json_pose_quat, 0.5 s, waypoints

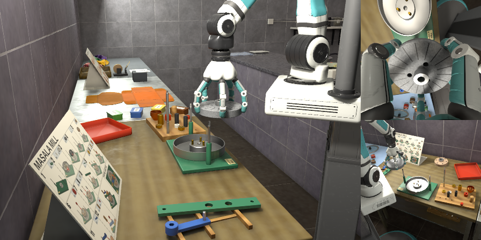R 300 261 1086, -1 0 -100, -85 53 1, 133, tips 0 -75 147, 72 -24 147, 44 61 147, -43 60 147, -70 -23 147. Base. Camera 12 1288 1375, 37 -88 -30, -93 -38 -1
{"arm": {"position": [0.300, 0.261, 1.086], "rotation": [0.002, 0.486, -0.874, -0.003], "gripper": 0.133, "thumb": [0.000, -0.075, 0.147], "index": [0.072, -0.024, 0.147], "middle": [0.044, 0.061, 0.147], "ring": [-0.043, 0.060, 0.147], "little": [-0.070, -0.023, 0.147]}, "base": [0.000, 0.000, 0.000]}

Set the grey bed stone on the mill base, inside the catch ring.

{"arm": {"position": [0.381, 0.177, 1.070], "rotation": [0.002, 0.510, -0.860, -0.004], "gripper": 0.118, "thumb": [0.000, -0.034, 0.143], "index": [0.015, -0.005, 0.137], "middle": [0.009, 0.013, 0.136], "ring": [-0.009, 0.012, 0.136], "little": [-0.015, -0.004, 0.136]}}
